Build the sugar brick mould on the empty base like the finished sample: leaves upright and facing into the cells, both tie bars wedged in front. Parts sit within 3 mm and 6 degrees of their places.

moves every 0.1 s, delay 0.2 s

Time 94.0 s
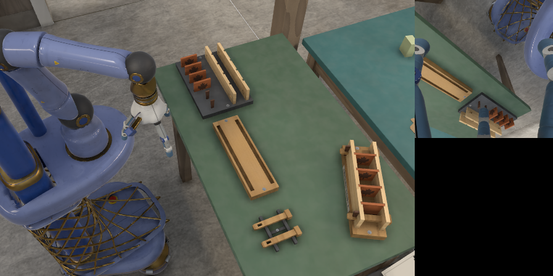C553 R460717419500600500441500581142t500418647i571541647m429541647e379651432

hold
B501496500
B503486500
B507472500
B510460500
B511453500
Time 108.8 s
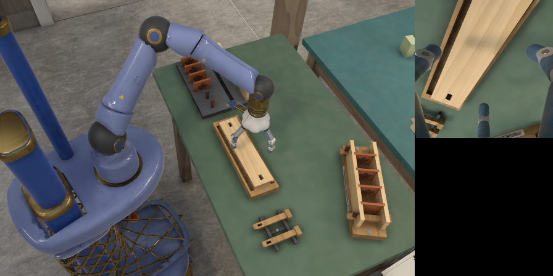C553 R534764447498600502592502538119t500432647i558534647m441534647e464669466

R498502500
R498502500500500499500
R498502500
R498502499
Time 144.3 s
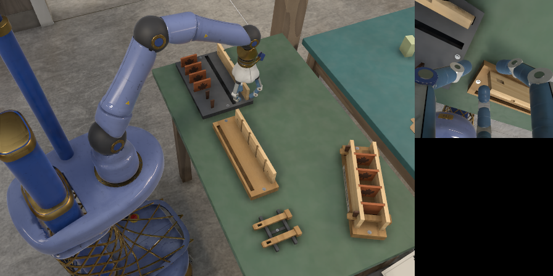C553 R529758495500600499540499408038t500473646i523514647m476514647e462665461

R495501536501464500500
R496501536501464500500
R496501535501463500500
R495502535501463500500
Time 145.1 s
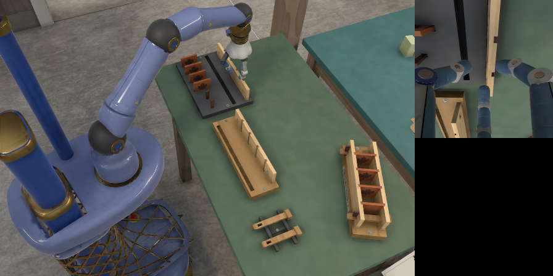C553 R525759525500600499600500494038t500473646i523514647m476514647e468675471

R496506527501482500500
R497509518500491500500
R499506508
R500502503
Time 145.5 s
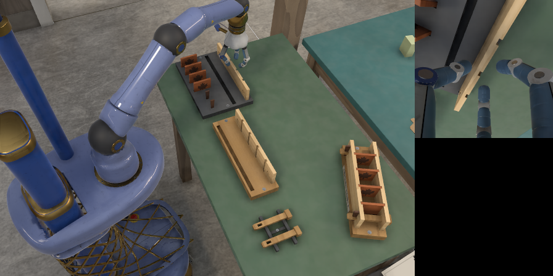C553 R523760539500600500594500534038t500473646i523514647m476514647e471684478

hold
hold
hold
R500508499501500500500
R499516499
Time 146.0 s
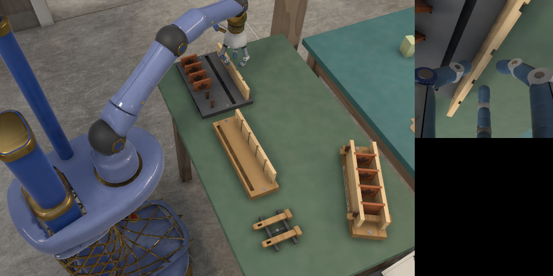C553 R523762542500600499593500536038t500473646i523514647m476514647e472687480

R499518500
R500516500
R500510500
hold
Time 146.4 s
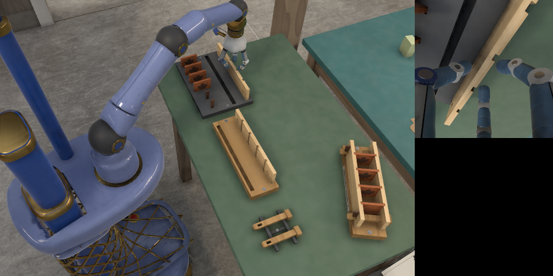C553 R523767542500600500593500536038t500473646i523514647m476514647e472687480

hold
Rt500503500i498498500m502498500
Rt500508500i493496500m507496500
Rt500512500i490494500m510494500
Rt500512500i489494500m511494500
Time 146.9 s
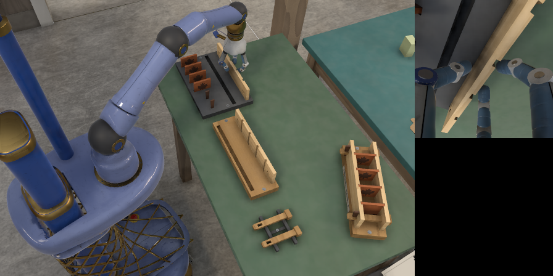C553 R523770542500600500593500536038t500474646i523514647m477514647e472688480

Rt500503499i497498499m503498499
Rt500506497i491495495m509495495
Rt500515491i482488487m518488487
Rt500524485i474483479m526483479
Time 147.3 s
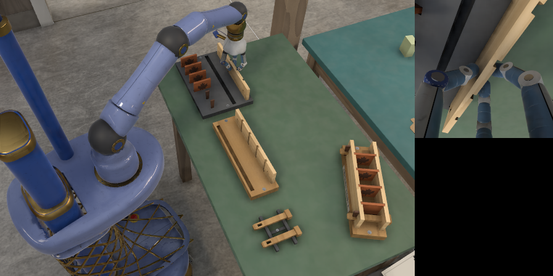C553 R523770542500600500593500536017t500484647i514509647m486509647e472688480

Rt500524485i480485484m519485484
Rt500526484i484485487m516485487
Rt500524486i480485484m519485484
hold
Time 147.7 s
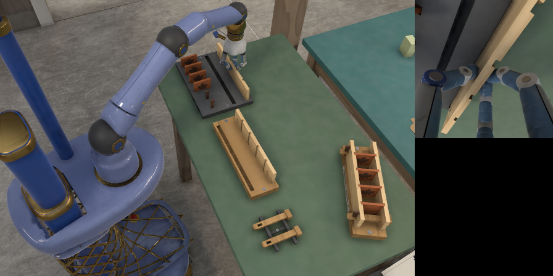C553 R523770542500600500593500536006t500484646i506507642m494507642e472688480

Ri480485483
hold
hold
R500499499
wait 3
R500488500
R500476499
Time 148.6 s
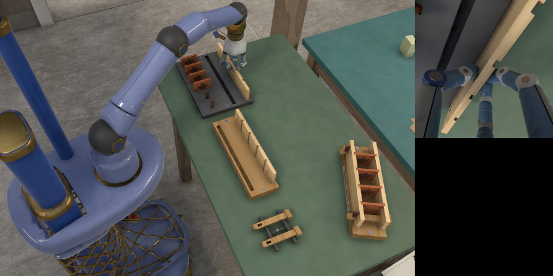C553 R523770542500600500593500536006t500485646i505507642m495507642e472688480

R500462496
R499454490500500501500
R499457472
R499467453501500501500
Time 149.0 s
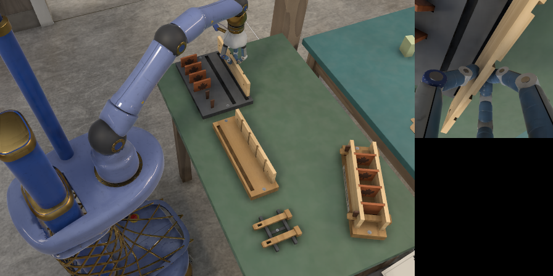C553 R523758540500600501593500536006t500485646i505507642m495507642e471685479

R499478441
R499487437500499501500
R499494436500499501500
R499496435
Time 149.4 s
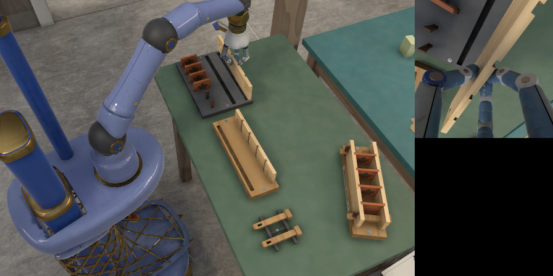C553 R522746521499600502593500537006t500485646i505507642m494507642e466670466

R499497434500500502500
R499498435
R499498435
R499497435500499501500
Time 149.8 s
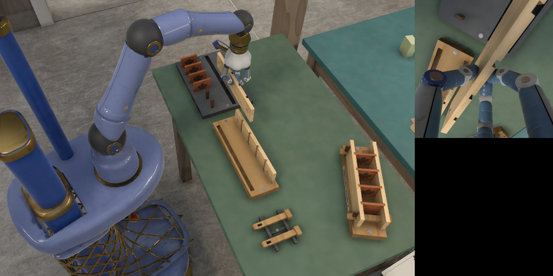C553 R522745494498600503593500537006t500485646i505507642m494507642e459659450

R499497435
R499499435500500502500
R499504436500500502500
R499511439
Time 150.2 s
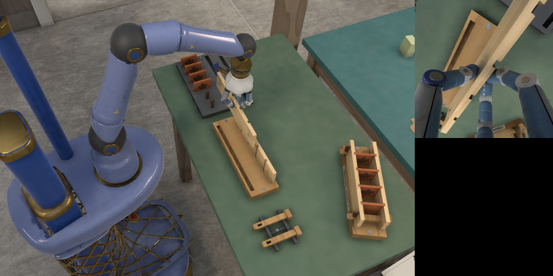C553 R521744466497600504592501538006t500485646i505507642m494507642e452653439

R500523452500500501500
R500533468
R500532484
R499523495
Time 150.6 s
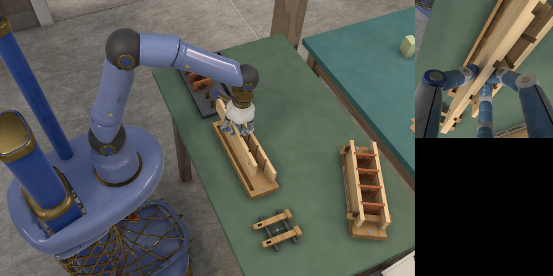C553 R521751444496600506592502538006t500485646i505507642m494507642e450652432

R499512500
hold
hold
R500499500
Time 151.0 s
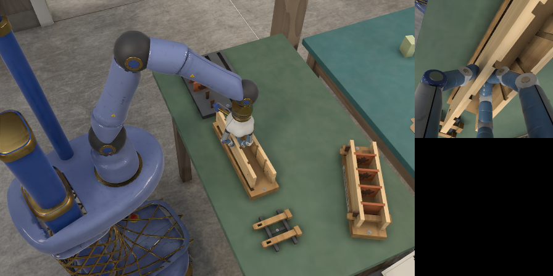C553 R521760441495600505592503538006t500485646i505507642m494507642e455654432

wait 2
R500501500
R500503500500499500500
R500505500
R500505500
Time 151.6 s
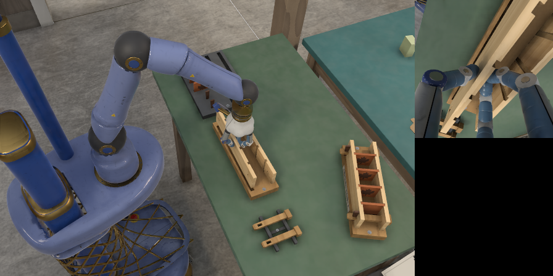C553 R521760441495600505592502538006t500485646i505507642m494507642e455654432

R500505500
R500505500
R500504500
R500502500500501500500
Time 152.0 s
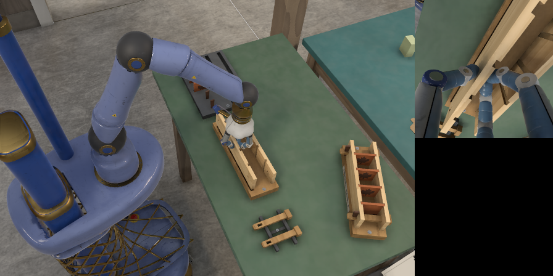C553 R521762441495600505592503539006t500485646i505507642m494507642e456654432

hold
R500500500500502500500
hold
R500500499500502500500
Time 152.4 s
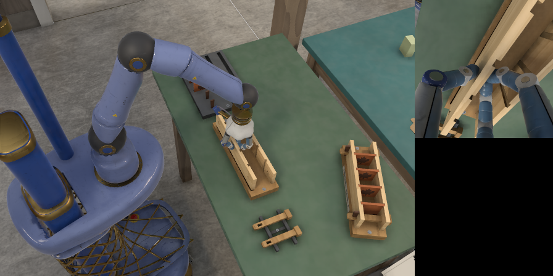C553 R521763441495600505592503538006t500485646i505507642m495507642e457655432

R500501498
R501502498500500500500
R502503497500499500500
R501503497500498500500
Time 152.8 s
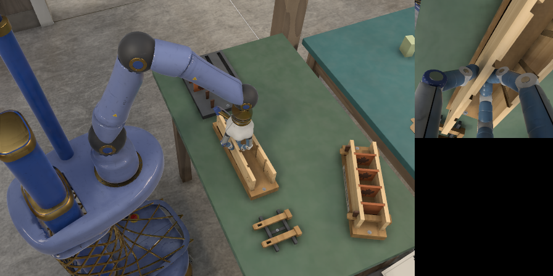C553 R521764441495600505593503536006t500485646i505507642m495507642e457655432

R500503498499499499500
R500503499498500499500
R501503500498500499500
R500504500498500499500
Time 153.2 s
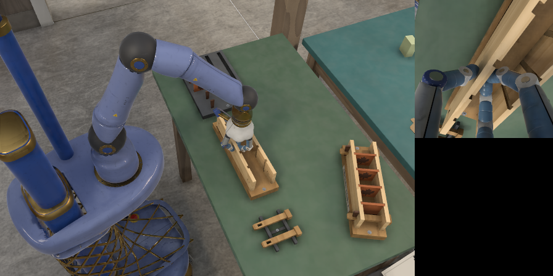C553 R521765441496600504593502537006t500485646i505507642m495507642e458655432

R499503500497500499500
R499503501497500499500
R500503501
R500502501
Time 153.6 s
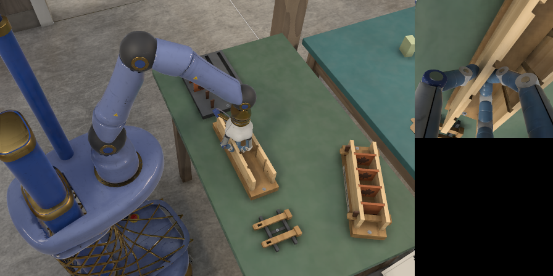C553 R521767441497600501593502537006t500485646i505507642m495507642e458655434

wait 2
R499501500t500513494i490492493m510492493
Rt500500501i499500500m501500500
Rt500499500i501500500m499500500
Rt500499500i501501500m499501500
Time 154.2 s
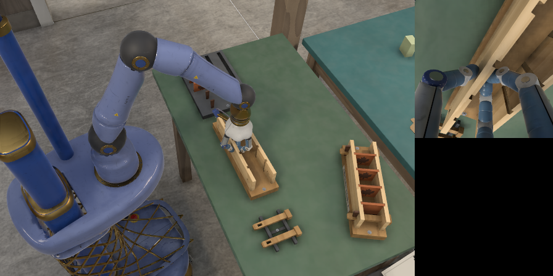C553 R521767441498600500593502537006t500484646i505507642m495507642e458655434

Rt500499499i501501500m499501500
Rt500498499i502501499m498501499
Rt500494500i508503502m492503502
Rt500493500i511503502m490503502
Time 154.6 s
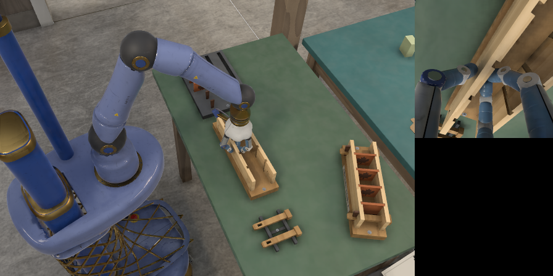C553 R521768441498600500593502537011t500482646i507508643m493508643e458655434

Rt500496500i511503503m490503503
Rt500499500m493502502
Ri504501502m496501502
Rm497501501
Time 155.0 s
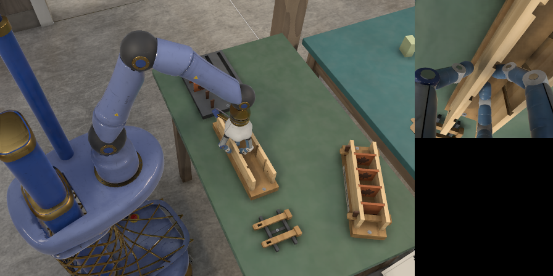C553 R520768441498600500593502537027t500475646i516511645m484511644e458655434

Ri502500501m498500501
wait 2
R500489500
R499478503500499500500t500499500i499500500
R493473518500496500500t500503499i495497498m505497498
